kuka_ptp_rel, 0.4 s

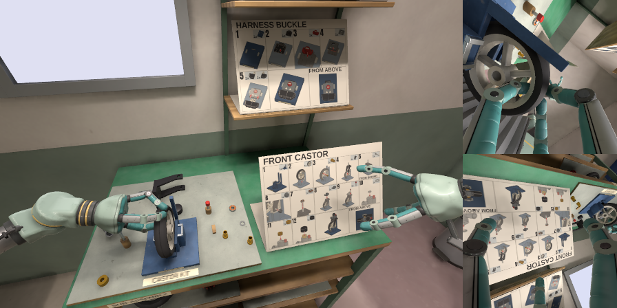R joints 22 59 8 120 -121 106 93, 447 -323 238, 44 56 -70, -11 81 58, 142, tips 0 -82 147, 71 41 147, -71 41 147. L joints 24 70 -38 112 -51 51 -28, 423 207 177, 23 -94 -26, 92 12 38, 20, tips 0 17 143, 21 -12 145, -12 -4 142. Torso joints 424. Base. Camera 111 4 614, 80 5 -59, 6 -100 0

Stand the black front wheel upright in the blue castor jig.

R: PTP_REL {A1 -0.07, A2 0.01, A3 0.09, A4 0.12, A5 0.01, A6 0.00, A7 0.06}
L: PTP_REL {A1 -0.77, A2 -1.48, A3 -0.43, A4 -2.18, A5 -0.45, A6 0.89, A7 -2.32}
L: GRIP(3.9)
L: SET_index({index_x -0.8, index_y 1.3, index_z -2.9})
L: SET_middle({middle_x -1.5, middle_y -1.8, middle_z 1.9})
